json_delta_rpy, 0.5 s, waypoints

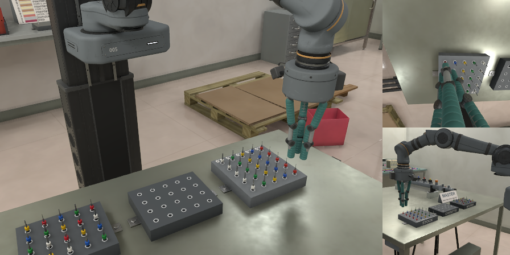R 699 157 89, -1 0 -100, 61 -79 -1, 15. Camera 1087 -406 484, -73 51 -46, 58 81 -1

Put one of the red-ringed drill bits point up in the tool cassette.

{"arm": {"position": {"x": 0.6, "y": 0.6, "z": -46.3}, "rotation": {"roll": 0.1, "pitch": -0.2, "yaw": 0.0}}}
